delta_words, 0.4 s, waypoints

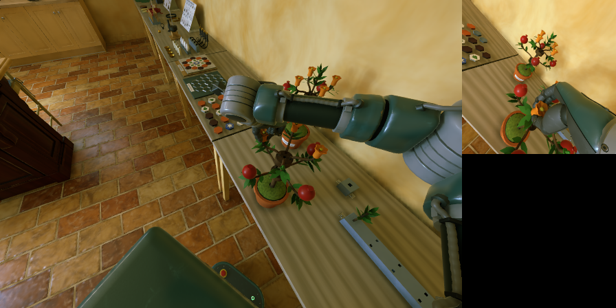R 101 384 362, 6 100 1, 76 -6 65, 9, tips 15 35 123, 24 60 125, 5 59 124, -10 43 56, -22 42 51. Base. Camera 1594, 0 79 61, 100 0 0

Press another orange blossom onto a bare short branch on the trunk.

R right 0 tipaway 0 open 5t500497500i500502500m500502500r500500500l501499501 B500500500
